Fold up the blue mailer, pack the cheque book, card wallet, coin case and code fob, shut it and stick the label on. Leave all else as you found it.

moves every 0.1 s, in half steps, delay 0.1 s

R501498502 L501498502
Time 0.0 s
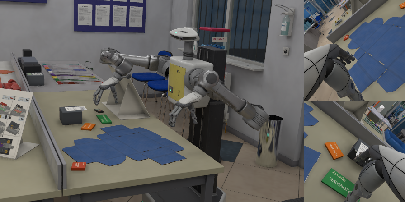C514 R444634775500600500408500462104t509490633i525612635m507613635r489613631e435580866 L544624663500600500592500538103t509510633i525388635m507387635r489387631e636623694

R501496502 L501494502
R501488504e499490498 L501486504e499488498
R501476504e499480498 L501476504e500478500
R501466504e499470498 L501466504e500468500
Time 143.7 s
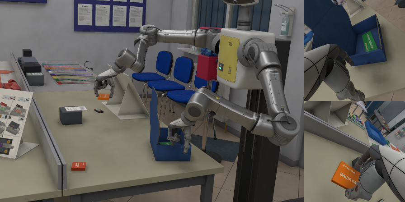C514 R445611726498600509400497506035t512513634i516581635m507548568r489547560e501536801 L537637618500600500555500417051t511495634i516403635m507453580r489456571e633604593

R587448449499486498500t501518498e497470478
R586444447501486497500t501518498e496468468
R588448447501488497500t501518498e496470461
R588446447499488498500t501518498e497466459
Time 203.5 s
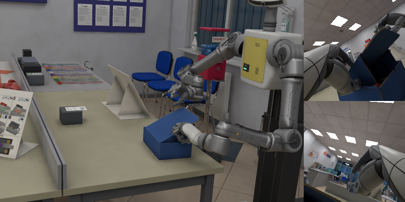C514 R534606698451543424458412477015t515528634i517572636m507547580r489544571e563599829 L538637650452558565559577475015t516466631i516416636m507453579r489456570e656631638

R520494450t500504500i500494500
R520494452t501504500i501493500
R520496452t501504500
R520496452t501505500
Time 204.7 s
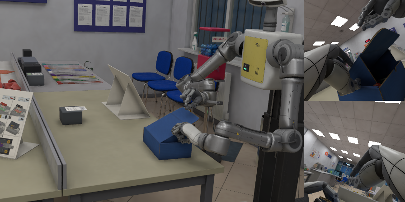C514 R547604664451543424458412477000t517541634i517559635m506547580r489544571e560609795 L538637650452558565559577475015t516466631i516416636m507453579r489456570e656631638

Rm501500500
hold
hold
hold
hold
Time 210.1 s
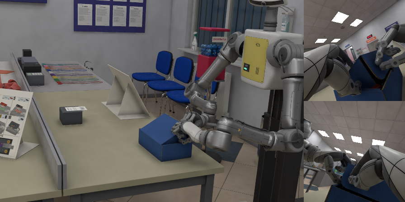C514 R550633663456544421459412474000t517543634i518556634m507547580r490544571e573619796 L537636649450564558563573473021t515472630i516418635m507453580r489457571e658631636

R491506499499490498500i498508502 L496518514469492487500t497520501i502506500
R491504499502490499500i498510502 L496516514469492487500
R494504500501494497500i497511503 L498516513469494487500
R497502499501498497500i497512503 L498516513468496485500
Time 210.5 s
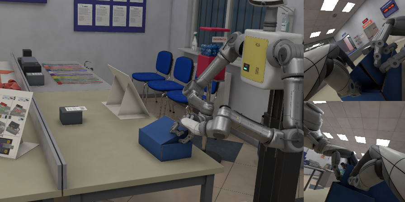C514 R549635663462545419460413471000t517541634i518555634m507547580r490544571e570617797 L536637650453578540570561464021t515474630i516419635m507453580r489457571e660630635

R500502500501500497500i497513503 L499516511467498483500i501504500
R502502499501500497500i497514503 L499516511467500483500
R502502499501500496500i497515504 L501516508472500484500i501504500
R500498500501500497500i497515504 L502514506479500486500
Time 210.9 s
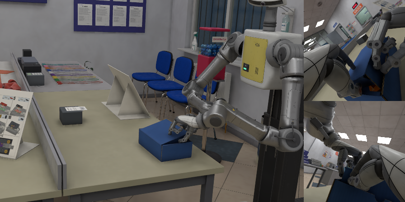C514 R550637663464547419458415470000t517541634i518556634m507547580r490544571e570617798 L535638652460589520576545453024t514476631i516419635m507453580r489457571e656630635

Ri497516504 L504512501486500490500i501503500
R495496497i497515503
Ri497515503 Li502502500
Ri497516503 L506512500
L504510501496500493500i502501501
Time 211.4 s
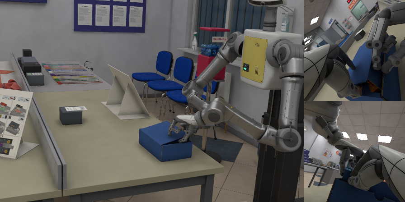C514 R551637663466548419456416469000t517541634i518558635m507547580r490544571e570617798 L535638652463592512578538449025t514478631i515419635m507453580r489457571e654630634

R500496500 L504506501491500490500e485500500
R509494503 L504502501484502488500i503501501
R518494509i497514502 L504498499481502487500
R523492514499502503500 L504496494481502487500
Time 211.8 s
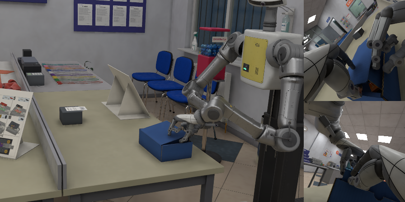C514 R552637664465548419456416469000t517541634i517565637m507547580r490544571e570617799 L536638651466594507579533448029t514481631i516417636m507453580r489457571e652630634

R528488522497502505500i500498499 L510502486487502492500t499508500
R528486529496500508500i502489498 L513510481t499505501
R523484526496500508500i502488498 L509518489t500497502i500504500
R517482522497500505500 L503524497t501492502
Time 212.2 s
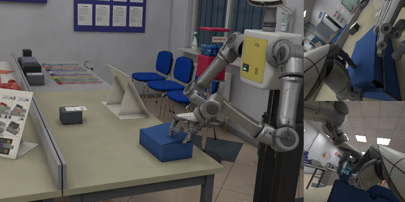C514 R557635668463545419459414470001t517541634i516569637m507547580r490544571e573619803 L537638649471596499580524444040t512491632i518416636m507453580r489457571e651628631

R512484517497500503500i500496499 L502524499t501491502i499505500
R508490512 L502518499t501493501
R506494506i500499500 L502512499t501494500i499504499
Lt501494500i499505499
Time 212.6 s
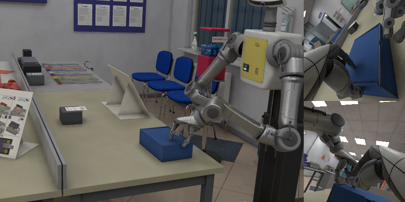C514 R560632672462543418461412472000t517541634i517561635m507547580r490544571e575619807 L538641648471596500579524444034t513485634i517417636m507453580r489457571e652628631

Lt501493500
L498510501t501493500
R499498504501498502500t500499500 Lt501492500
R500494519504492501500 L498502501i500506500
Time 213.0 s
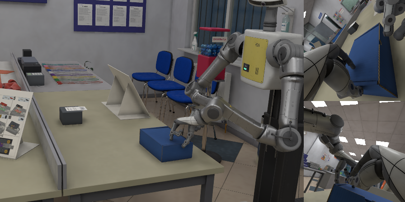C514 R560632672462543418461412472000t517541634i517560636m507547580r490544571e575619807 L538642648470595500579524444033t513484634i516417635m507453580r489457571e652628631

R499492536509484501500 L499490503t501492500
R499488551511476501500e448436559 L496468506499498498500t501492499e480498502
R501484563513470502500 L491446511503498501500t501495499i500501500
R501482569515468501500 L471442528510500505500t500499499i500497500
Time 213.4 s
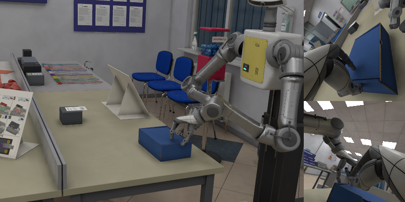C514 R560631677468546417465413465000t517540634i517560636m507547580r490544571e568611815 L537640648471596500580524444025t514479634i516421635m507453580r489457571e651628631

R502482571515468501500 L451450543518500509500t499504500i500496500
R501484569515466501500 L437460554523500514500t499505500
R502484566515466501500 L430464558526500515500i500498500
R502484565515466501500 L431466560526498515500
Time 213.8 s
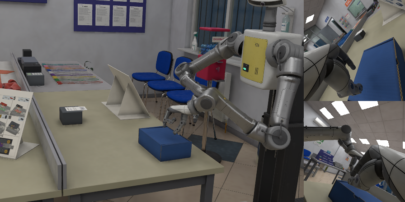C514 R561628694489556418478418447000t517540634i517560636m507547580r490544571e559592831 L527628657465593511578535448027t514479634i516418635m507453580r489457571e641628635

R501482563515468501500 L433466559526498517500e448504554
R503484556515470501500e548498558 L439470553524500515500e453502551
R505486549513474500500e593560554 L446472547521500512500e459494524
R503490547511478501500 L446474547521498512500e464488505
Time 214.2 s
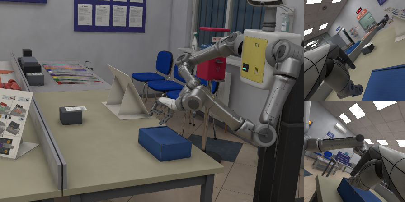C514 R562625707507566425493425434000t517540634i517560636m507547580r490544571e563582844 L512621670456586528574552456029t514480634i516417635m507453580r489457571e630628645

R501492544511480501500 L439470553524498515500e461482496
R502490531508482499500 L432468556526500517500e455478498
R502494514 L430470556526500517500e450476501
L429470559528498516500e448474500
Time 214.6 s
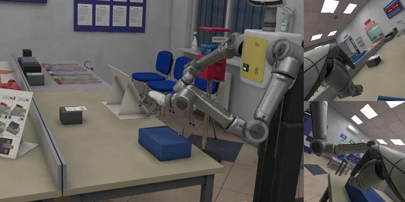C514 R562623716517571431503430428000t517540634i517560636m507547580r490544571e576590851 L500615680449577540569563465029t514480634i516417635m507453580r489457571e621625645

L431468560528498516500e444470501
L433466559526498517500e439464505
L431466560526498515500e435460514
L434470555526500515500e436458516
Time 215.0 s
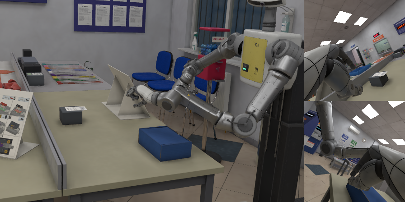C514 R562623718519572433504431428000t517540634i517560636m507547580r490544571e576590851 L481607696441559555560578481029t514480634i516417635m507453580r489457571e609618646

L446476547521500512500e442456504
R501498497 L464482531516498510500
R503498497501500502500 L485490511
hold
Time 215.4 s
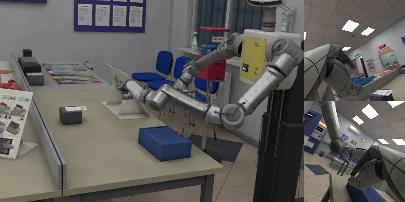C514 R562623718519571433504431428000t517540634i517560636m507547580r490544571e576590851 L469602706437546563554584493029t514480634i516417635m507453580r489457571e597609647

R504498499
hold
hold
hold
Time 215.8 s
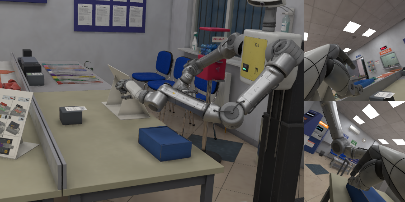C514 R562623718518572433505431428000t517540634i517560636m507547580r490544571e576590851 L468601707436543563553585495029t514480634i516417635m507453580r489457571e596608646

R505498496 L506496498
hold
R503498497 L506494498
hold
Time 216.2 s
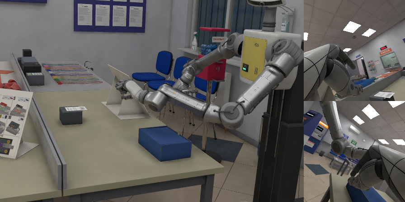C514 R562623717518572433505431428000t517540634i517560636m507547580r490544571e575590851 L468601707436544563553585495029t514480634i516417635m507453580r489457571e596608646

hold
hold
B501496500
B504487499
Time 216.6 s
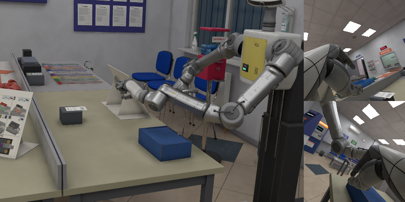C514 R562623717518572433505431428000t517540634i517560636m507547580r490544571e575590851 L468601707436543563553585495029t514480634i516417635m507453580r489457571e596608646

B508476499
B511466499
R498500507 B514457498
B516450497
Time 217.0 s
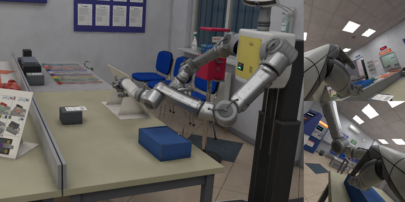C514 R557623725518572433505431427000t517540634i517560636m507547580r490544571e570590859 L463601715436543564553585495029t514480634i516417635m507453580r489457571e590608654

B518444497
B519440498
B520438497
B520437497
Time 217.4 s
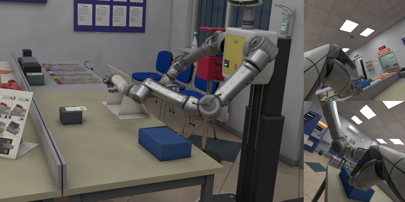C514 R541623750517572433504431428000t517540634i517560636m507547580r490544571e557590881 L447601741437543564553585495029t514480634i516417635m507453580r489457571e576608676

B519439497
B518442497
B517448497
B515454498
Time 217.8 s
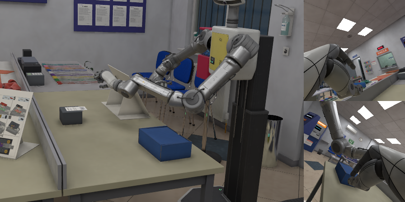C514 R526623775517572432503431428000t517540634i517560636m507547580r490544571e544590905 L432601767437544564553585494029t514480634i516417635m507453580r489457571e560609700

B512463499
B509472499
B505483499
B502493499
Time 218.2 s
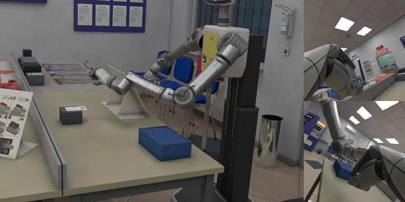C514 R518623789517572432503431428000t517540634i517560636m507547580r490544571e534590920 L423601780438544565553585494029t514480634i516417635m507453580r489457571e551609715

hold
hold
L503498501
hold
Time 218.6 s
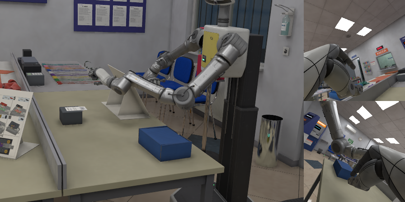C514 R518623789516572432503431428000t517540634i517560636m507547580r490544571e534589922 L423601780437543565552585494029t514480634i516417635m507453580r489457571e550609717

hold
hold
hold
hold
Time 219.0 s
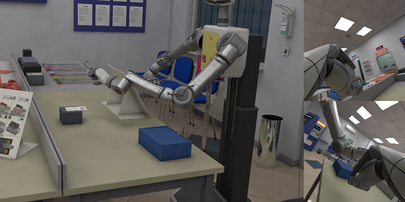C514 R517623789516572432503431428000t517540634i517560636m507547580r490544571e534590922 L423601781438544565553585494029t514480634i516417635m507453580r489457571e549608717

hold
L505520496500492500500t500499501i500502500
L508544493500482500500t500497500i500504500
L510568491500474500500t501491499i501509499m500500498r500499498
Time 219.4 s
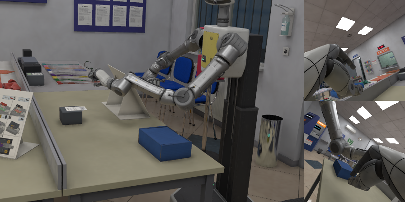C514 R517623789516572432503431428000t517540634i517560636m507547580r490544571e534590922 L423605780435544562553585496028t514480634i516418635m507453580r489457571e551610719

L511580488503470501500t500498500i500502500m499500500r500499500
L510588486503468501500t500502500i500498500m500500501r500500501
L510590484500466500500
L508590487500466500500
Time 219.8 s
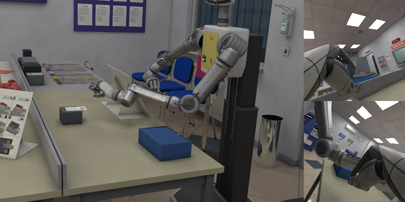C514 R518623789516572432503431428000t517540634i517560636m507547580r490544571e534590922 L424622777423543547552585508024t514478634i516421635m507453580r489456571e560621736

L509586489500468500500e509506527
L506570492500476500500
L503552491500486500500
L503526495e486492483
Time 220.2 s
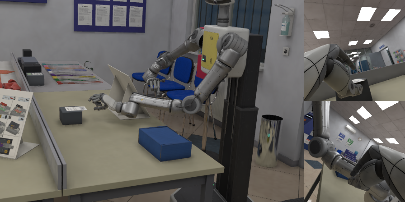C514 R518623789516572432503431428000t517540634i517560636m507547580r490544571e534590922 L425638775415543532550585518027t514479634i516419635m507453581r489457572e564623743

Le493496490
L504498499
hold
L499498498t500499500i500501500
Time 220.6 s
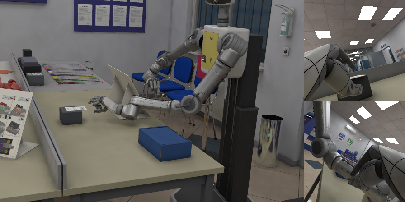C514 R518623789516572432503431428000t517540634i517560636m507547580r490544571e534590922 L425642774415543530549585519027t514479634i516419635m507453581r489457572e563623741

L487500494t501496500i500504500
L475500489
L470498484t501496500i500504500
L468498485t501497500i500504500
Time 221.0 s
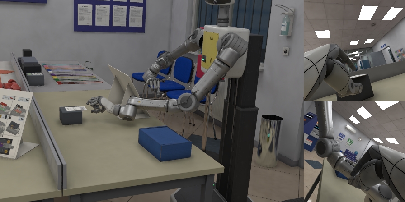C514 R518623789516572432503431428000t517540634i517560636m507547580r490544571e534590922 L421642773415542530549585519022t514476634i516423635m507453581r489457572e558620739

L468500485i500504500
L472500486t501497500i500504500
L484498490i500504500
Lt501497500i500504500
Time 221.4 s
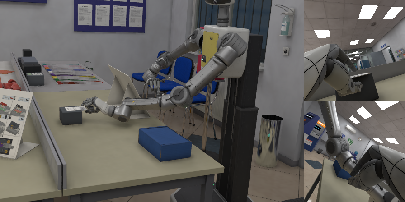C514 R517623789516572432503431428000t517540634i517560636m507547580r490544571e534590922 L414643770415542531549585519016t515473634i517427635m507453581r489457572e549612738

L504496499i500505500
Lt501497501i500505500
Li500505500
Lt500497500i500505500
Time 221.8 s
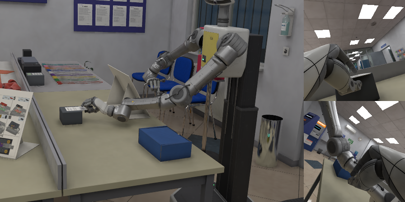C514 R518623789516572432503431428000t517540634i517560636m507547580r490544571e534590922 L413643770415543530549585519011t515470634i517433635m507453581r489457572e548611738

Lt501495500i501505500
Lt501495500i501505500
Lt501496500i501505500
Lt501495500i500505500
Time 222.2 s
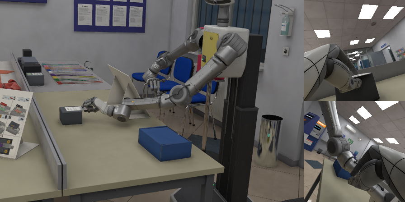C514 R518623789516572432503431428000t517540634i517560636m507547580r490544571e534590922 L413643770415543530549585519004t516466634i518438636m507453581r489457572e547611738

Lt501495500i500505500
Li500505500
Lt501496500i500501500
Lt500499500i500502499
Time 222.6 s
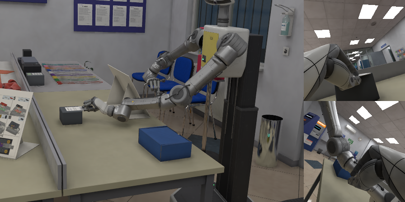C514 R518623789516572432503431428000t517540634i517560636m507547580r490544571e534590922 L413643770415543530549585519000t517461635i518442636m507453581r489457572e548611738

Lt500495498i501506498m500500499r500500499
Lt501491497i502510497m500500497r500500497
Lt501487496i502511496m500500496
Lt501488496r500500497e492490488
Lt501488496m500500497r500500497e484484476
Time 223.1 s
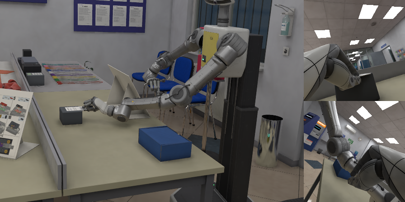C514 R518623789516572432503431428000t517540634i517560636m507547580r490544571e534590922 L413642770415542530549585519000t517460634i518445636m507453578r489457569e547611738

Lt501491497m500500497r500500497e481478473
Lt501492497i502513495m500500497r500500497e479476475
L504498499499500498500t500492497m500500497r500500497e478474478
L504492499e483478480
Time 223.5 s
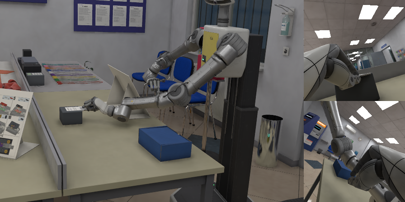C514 R518623789516572432503431428000t517540634i517560636m507547580r490544571e534590922 L413642770415542530549585519000t517458634i518443636m507453575r489457566e544607733

L504484499t501491497m500500497r500499497e490486482
L506476500e500496479
L511470503t501491497m500500497r500499498e507504475
L519460507
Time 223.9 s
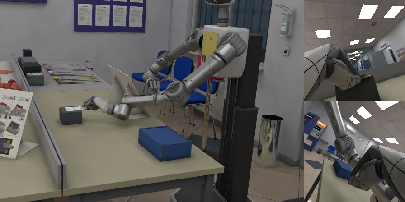C514 R517623789516572432503431428000t517540634i517560636m507547580r490544571e534590922 L413641770415543530549585519000t517458634i518445635m507453571r489456563e543605727

L523452505t500495499i501506498m500499498r500499499
L530448509t500494498i501508497
L533442510t500492498i501509497m500499499r500498499
L533434510t501491497i502510496m500499499
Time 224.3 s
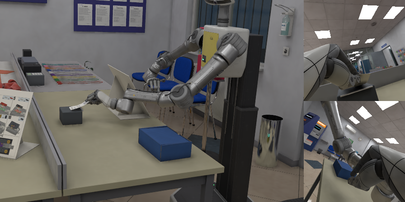C514 R518623789516572432503431428000t517540634i517560636m507547580r490544571e534590922 L417633771415543530550585519000t517458634i518446635m507452569r489455561e548608719

L535426510t501491497
L545434490t501490497i502511496
L559450466501500502500t501490497
L570470442501498502500
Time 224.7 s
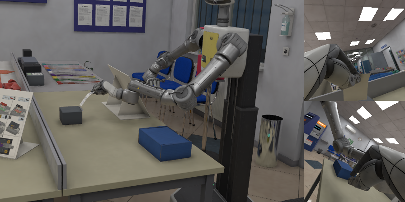C514 R518623789516572432503431428000t517540634i517560636m507547580r490544571e534590922 L426617772415543529550585519000t517457634i519446635m507451568r489453560e551606708

L573488426
L574498417502498499500
L574500415
L574500417501498502500e581502438
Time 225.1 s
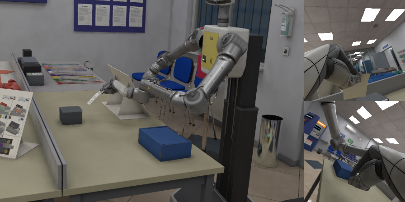C514 R518623789516572432503431428000t517540634i517560636m507547580r490544571e534590922 L441614758415544528550584520000t517458634i518446635m507451568r489453560e564606691

L574500417501496502500
L574500417
R501498497 L574502417501498502500
R481488473504500501500 L574502417501496502500
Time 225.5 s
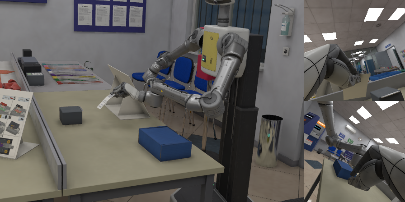C514 R518623789516572432503431428000t517540634i517560636m507547580r490544571e534590922 L457614741414543527549584521000t517458634i518446635m507451568r489453560e582605677

R455476439511502501500 L576500417
R442472418515502501500 L574500417500498500500
R444472411518502503500e412476417 L576502417500498500500
R457478407518504503500 L579498420
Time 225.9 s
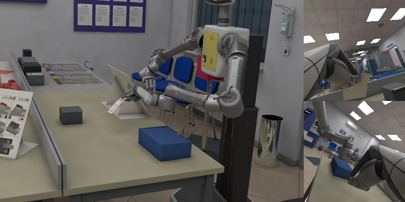C514 R511620781516575436503435424000t517540634i517560636m507547580r490544571e518583912 L472614725413543525549585522000t517458634i518446635m507451568r489453560e601599666

R471486402516506503500 L581496426501498502500e598476479
R482492399516506503500 L582496427
R492498396516506503500 L582498427
R497504394516506503500 L582498427
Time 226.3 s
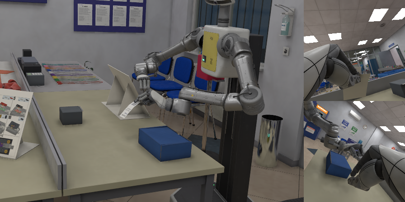C514 R502617760514583446502445416000t517540634i517560636m507547580r490544571e509590891 L489614709413543524549584522000t517458634i518446635m507451568r489453560e623592660

R501508392516508503500 L582498427
R506508395514508504500 L582498427
R507508397514506504500 L582498429
R507508397516506503500 L581498432
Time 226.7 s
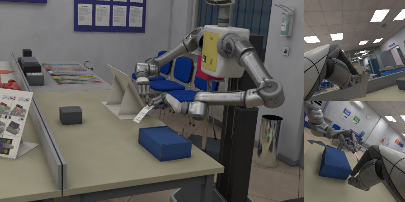C514 R501619737511589456499456410000t517540634i517560636m507547580r490544571e506596864 L507614692413543525549584522000t517458634i518446635m507451568r489453560e643582658

R506510395516506503500 L577502433e549440495
R506508393516506503500 L554514453
R506508395514506504500 L527524479
R505508410512506505500 L508520493t501491497i501508497
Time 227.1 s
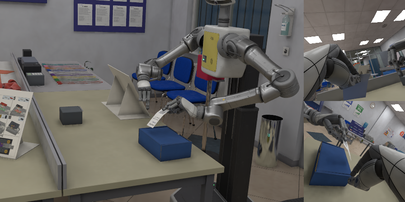C514 R502621711508595468496469405000t517540634i517560636m507547580r490544571e505593838 L524615677413543525549584522000t517458634i518446635m507451568r489453560e654571658

R505506431509504503500 L503506501t501495498i501505498
R504502461506504500500 Lt501496499i501503499m500501502r500501501
Lm500501503r500501502
R503498501 Li500504499m500501503r500501503
